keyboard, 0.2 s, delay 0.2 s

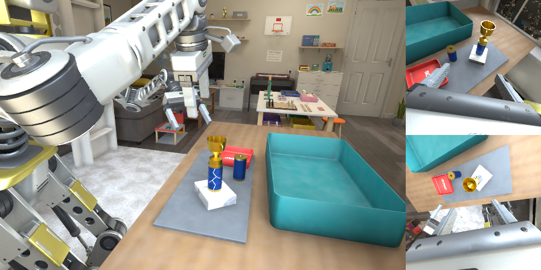R -7 111 539, 12 95 28, -29 31 -91, 80. L -27 219 731, 42 59 -69, -87 4 -49, 104. Base. Camera 384, 1 33 94, 100 -2 0

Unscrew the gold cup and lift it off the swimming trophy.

R> d12 f17 w7 k4 e13 j4 L> d11 f26 s27 k1 e2
